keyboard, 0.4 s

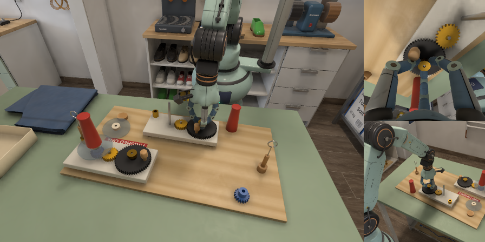R 71 425 499, 0 100 -1, 4 1 100, 22, tips 0 -18 146, 16 10 147, -18 9 147. Base. Camera 1318, 1 65 76, 100 -1 0

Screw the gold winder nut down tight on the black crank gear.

> r2 q7 z11 thumb 0 -13 3 index 17 7 5 middle -15 10 5
